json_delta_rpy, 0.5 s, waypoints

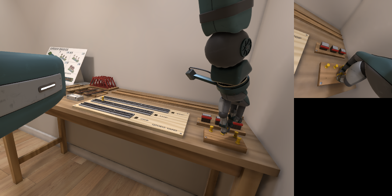R 539 260 54, 0 0 -100, 89 45 0, 0, tips 15 36 124, 16 54 125, 6 44 64. Base. Camera 280 -81 226, 6 96 -27, 100 -4 8

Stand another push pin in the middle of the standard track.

{"arm": {"position": {"x": -60.6, "y": 69.1, "z": 21.9}, "rotation": {"roll": 0.1, "pitch": -0.1, "yaw": 9.6}, "thumb": {"thumb_x": 1.6, "thumb_y": 11.7, "thumb_z": -4.0}, "index": {"index_x": 1.8, "index_y": -11.8, "index_z": -4.7}, "middle": {"middle_x": 0.0, "middle_y": 1.0, "middle_z": -1.6}}}
